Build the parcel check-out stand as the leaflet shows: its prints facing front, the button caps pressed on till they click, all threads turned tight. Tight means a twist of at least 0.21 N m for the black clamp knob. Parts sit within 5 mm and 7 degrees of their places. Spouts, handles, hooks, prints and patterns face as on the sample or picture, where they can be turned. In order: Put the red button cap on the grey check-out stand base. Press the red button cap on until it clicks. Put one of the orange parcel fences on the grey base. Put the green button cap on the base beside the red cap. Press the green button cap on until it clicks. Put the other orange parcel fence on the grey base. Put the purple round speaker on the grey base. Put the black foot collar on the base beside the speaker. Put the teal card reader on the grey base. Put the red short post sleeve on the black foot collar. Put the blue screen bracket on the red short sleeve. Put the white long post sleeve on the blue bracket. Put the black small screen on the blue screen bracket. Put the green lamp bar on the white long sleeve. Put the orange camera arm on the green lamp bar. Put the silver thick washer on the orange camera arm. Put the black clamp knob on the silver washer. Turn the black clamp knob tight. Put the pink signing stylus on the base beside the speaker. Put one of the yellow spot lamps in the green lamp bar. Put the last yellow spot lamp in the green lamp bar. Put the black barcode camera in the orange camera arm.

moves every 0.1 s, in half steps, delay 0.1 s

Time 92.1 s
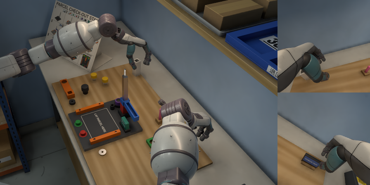C540 R567735461507600503589493545027t522534653i530581654m506582654e518683334 L509716566522594475416505445050t521477653i530407655m506407655e370707544

L474532610488494493500e488496503
L477532609488494493500
L481532608489494491500
L485532603491494493500
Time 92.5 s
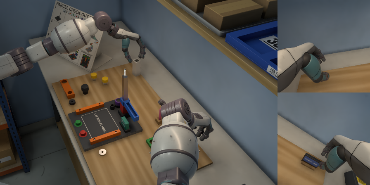C540 R567735461507600503589493545027t522534653i530581654m506582654e518683334 L503722589528590467419504442050t521477653i530407655m506407655e368706545

L487528590494496495500
L491522567
L495514539
L500504516
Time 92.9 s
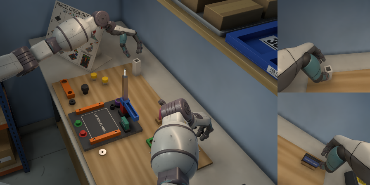C540 R567735461507600503589493545027t522534653i530581654m506582654e518683334 L501727607533587462420504440050t521477653i530407655m506407655e374705544

L500500503
hold
hold
L507522491
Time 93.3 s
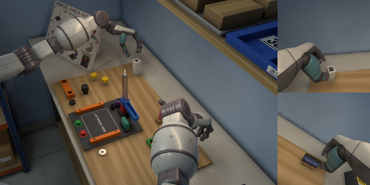C540 R567735461507600503589493545027t522534653i530581654m506582654e518683334 L500729610533587463420504440050t521477653i530407655m506407655e375704544

L516544480
L518554474
L517548475t500497500i500502500m500502500
L517548475t500496500
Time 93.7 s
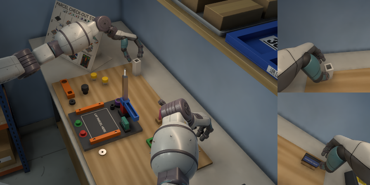C540 R567735461507600503589493545027t522534653i530581654m506582654e518683334 L503736607532587463420504440050t521477653i530407655m506407655e376708542

L515542478t501488499i500507499m500504499
L509524489t500498500i500503500m500503500
L504508495t501494499i500505499m500503499
Lt500504500i500499500m499501500
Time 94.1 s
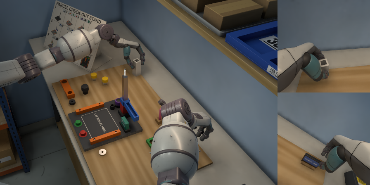C540 R567735461507600503589493545027t522534653i530581654m506582654e518683334 L506744603532587463420504440038t522469653i530412654m506410654e376712540

Lt500501500i500501500m499501500
Lt500498501i500503501m500504501
hold
Lt500496500i500505500m500505500
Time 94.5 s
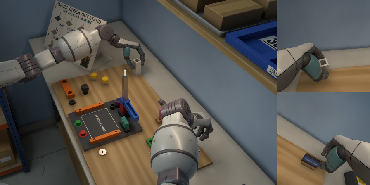C540 R567735461507600503589493545027t522534653i530581654m506582654e518683334 L506744602532587463420504440037t522471653i530413655m506412655e377712540

Lt500499500i500506500m500506500
Li500502500m500506500
Lt500494499i500503499m500501499
Lt501483496i500508497m500502498
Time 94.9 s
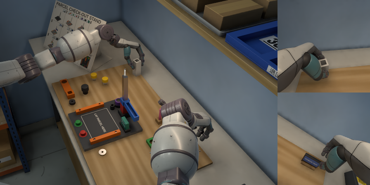C540 R567735461507600503589493545027t522534653i530581654m506582654e518683334 L506744603532587463420504440031t522470654i530418655m506418655e377712540

Lt502474493i499514496m500505497
Lt502473492i499517495m500508497
L500500500m500509497
Li500518495
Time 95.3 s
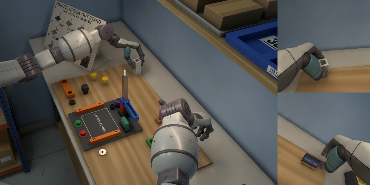C540 R567735461507600503589493545027t522534653i530581654m506582654e518683334 L506744603532587463420504440028t521466653i530418655m506417654e377712540

hold
Lm501509497
hold
L500496500
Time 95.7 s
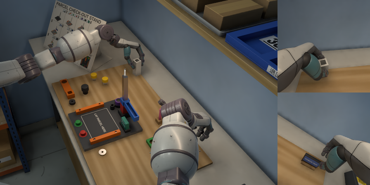C540 R567735461507600503589493545027t522534653i530581654m506582654e518683334 L506744603532587463420504440028t521466653i530418655m506418654e377712540

L498476496
L496452486500502500500e483484512
L490430464e468482515
L488418442500504500500e456486514
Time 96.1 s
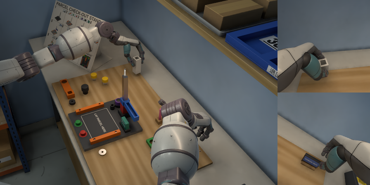C540 R567735461507600503589493545027t522534653i530581654m506582654e518683334 L505738600532587463420504440028t521466653i530418655m506418654e375711541

L483416428
L483418422498504499500
L484418421
L485418422497504500500
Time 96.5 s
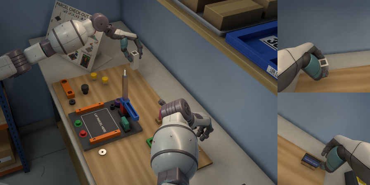C540 R567735461507600503589493545027t522534653i530581654m506582654e518683334 L502722587532587463419505442028t521466653i530418655m506418654e365708544

L485420419
L485420419498504499500
L486422418498508499500
L486422418497510500500
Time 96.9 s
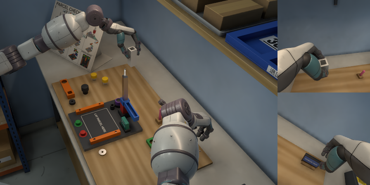C540 R567735461507600503589493545027t522534653i530581654m506582654e518683334 L499703567532587462418505443028t521466653i530418655m506418654e359705546

L486422418497510500500
L488424416499510502500
L490428410t504474492
L491434406497504500500e512480507
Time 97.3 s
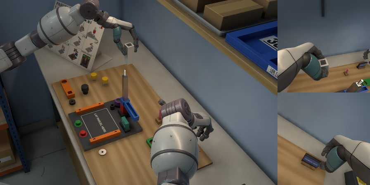C540 R567735461507600503589493545027t522534653i530581654m506582654e518683334 L496687549529587460414505449028t521466653i530418655m506418654e359701548

L492436404498504499500
L491438406
L491444406497504500500
L493454410
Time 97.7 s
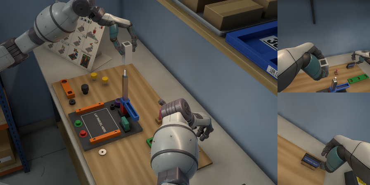C540 R567735461507600503589493545027t522534653i530581654m506582654e518683334 L494674529529587459413505450028t522466653i530418655m506418654e362697549

L495482435499504502500
L497508465500504500500
L499516489
hold
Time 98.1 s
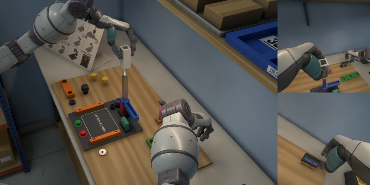C540 R567735461507600503589493545027t522534653i530581654m506582654e518683334 L493671516527587459412505452028t522466653i530418655m506418654e367696549

hold
hold
L501512498498502499500
L501526498498504499500
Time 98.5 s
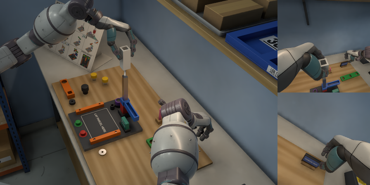C540 R567735461507600503589493545027t522534653i530581654m506582654e518683334 L493672517527586458412505453028t522466653i530418655m506418654e366697549

L500538500498504499500
L499542502
L499544502
L500546500
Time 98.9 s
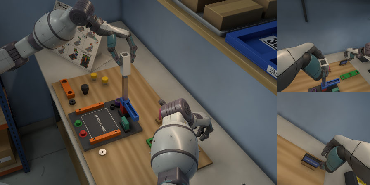C540 R567735461507600503589493545027t522534653i530581654m506582654e518683334 L493680517527586456411505454028t522466653i530418655m506418654e363701548

L500554500
L500564500
L500576500
L500584500
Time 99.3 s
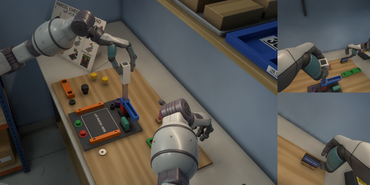C540 R567735461507600503589493545027t522534653i530581654m506582654e518683334 L493692517527586457411505454028t522466653i530418655m506418654e357705546

L500586500
L500580497
L500562497
L500544500
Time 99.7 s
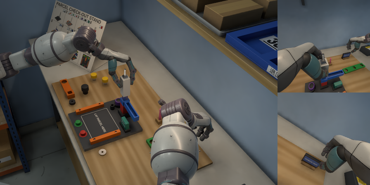C540 R567735461507600503589493545027t522534653i530581654m506582654e518683334 L493710516527586457411505455028t522466653i530418655m506418654e351711543

L500528500
L500520500
L500510500
hold
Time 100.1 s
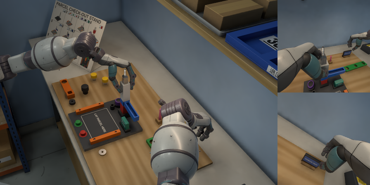C540 R567735461507600503589493545027t522534653i530581654m506582654e518683334 L493716517527586457411505455028t522466653i530418655m506418654e348714541

hold
R494522511 Lt502481495i499513496m500506498
R490542523 Lt501493499i500505499m500502500
R485554529 Lt500501500i500499500m500499500
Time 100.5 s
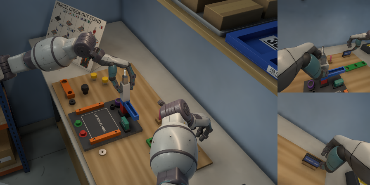C540 R566737462507600503589493545027t522534653i530581654m506582654e518684334 L493716516527586457411505455028t522466653i530418655m506418654e348714541

R488550528t500502500i500499500m500498500
R487548526t500505500i500496500m500495500e494520523 Lt500501500i500499500m500499500
R489540520501500498500e495514519 Lm500499500
R493524512t500505500i500496500m500495500 Lt500502500i500497500m500497500
